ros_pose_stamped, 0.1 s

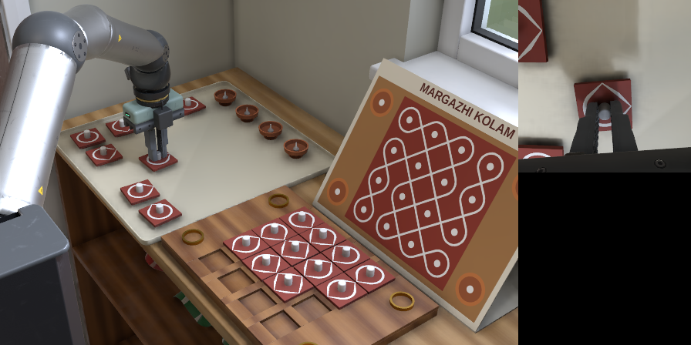R 492 -472 31, 0 0 -100, 5 -100 0, 12. Camera -678 102 851, 68 -48 -56, -58 -82 0
pose: {position: {x: 0.4920, y: -0.4715, z: 0.0314}, orientation: {x: 1.000, y: 0.024, z: 0.001, w: 0.001}}
gripper: {position: 0.0116}

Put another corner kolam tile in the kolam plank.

pose: {position: {x: 0.4913, y: -0.4716, z: 0.0365}, orientation: {x: 1.000, y: 0.025, z: 0.000, w: 0.001}}
gripper: {position: 0.0000}
